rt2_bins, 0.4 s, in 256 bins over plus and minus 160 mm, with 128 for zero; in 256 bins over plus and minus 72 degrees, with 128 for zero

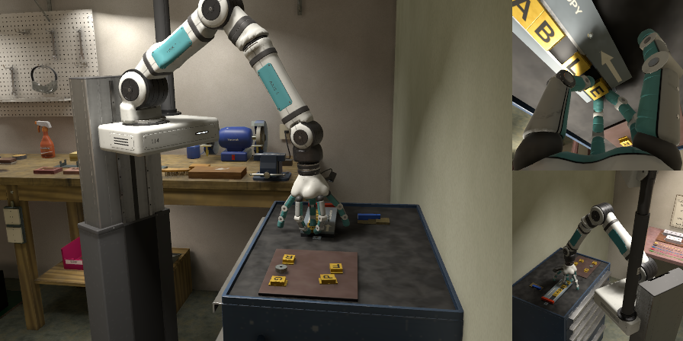R 592 128 25, 5 3 -100, 52 -86 0, 27, tips 0 -22 146, 88 -29 145, 12 19 146, -11 18 146, -90 -29 145. Camera 1315 -916 475, -64 73 -22, 75 66 -3

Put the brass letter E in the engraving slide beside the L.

0 126 133 135 136 139 126 202 128 126 129 136 126 124 130 131 129 126 130 129 121 126 124
